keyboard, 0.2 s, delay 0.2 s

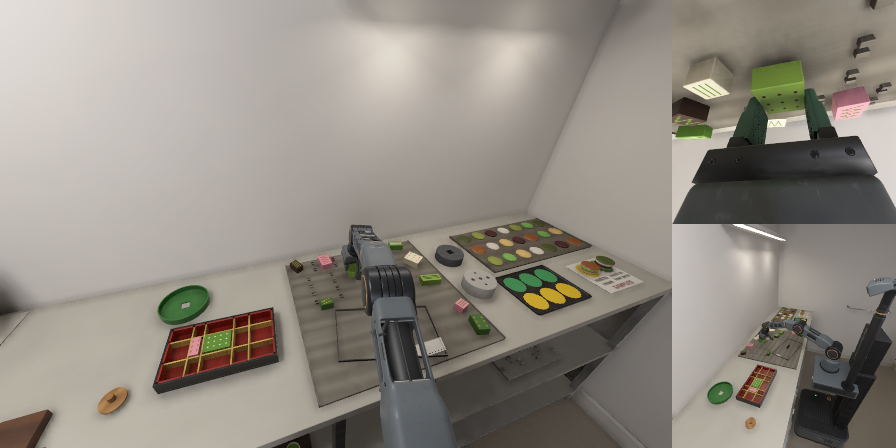R 66 638 762, -8 94 34, -97 0 -23, 48. Base. Head -18 31. Camera 691, 0 51 86, 100 0 0

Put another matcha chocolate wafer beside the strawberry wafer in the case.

> a34 r10 s23 x2
